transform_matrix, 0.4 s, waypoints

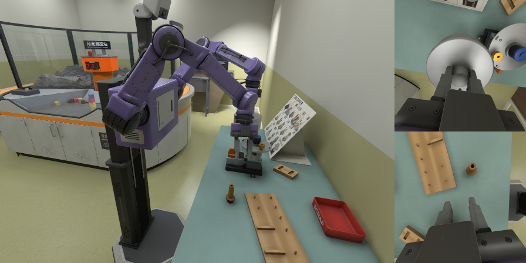R 490 -139 145, 7 -35 -93, -99 -15 -2, 34. L 500 165 228, -1 0 -100, -1 -100 0, 31. Base. Camera 466 -782 507, -22 89 -40, 97 24 2
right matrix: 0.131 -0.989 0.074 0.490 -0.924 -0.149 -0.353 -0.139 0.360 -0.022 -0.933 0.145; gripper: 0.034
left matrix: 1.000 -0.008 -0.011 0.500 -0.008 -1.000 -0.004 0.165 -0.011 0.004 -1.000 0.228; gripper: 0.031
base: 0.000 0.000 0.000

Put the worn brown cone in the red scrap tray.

right matrix: 0.213 -0.968 0.135 0.453 -0.823 -0.252 -0.510 -0.198 0.527 -0.003 -0.850 0.107
left matrix: 1.000 -0.009 -0.006 0.529 -0.009 -1.000 -0.006 0.076 -0.006 0.006 -1.000 0.265; gripper: 0.021
